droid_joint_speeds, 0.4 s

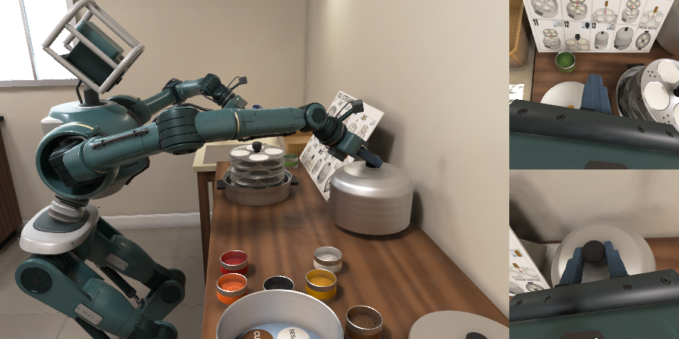R joints 113 27 -118 58 -83 34 24, 762 -203 998, 80 18 -57, 22 -98 0, 33. L joints 109 65 -89 126 -111 68 53, 499 213 998, 75 -18 -64, -23 -97 0, 0. Torso joints 247. Base. Camera 423 -1134 1315, 4 94 -34, 100 -5 -2

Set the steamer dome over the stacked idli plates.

[0.52, 0.20, -0.12, 0.73, -0.10, 0.17, 0.39, 0.80, -0.01, 0.00, 0.00, 0.00, -0.01, -0.01, 0.00, 1.00, 0.003, 0.000, 0.000, 0.000]
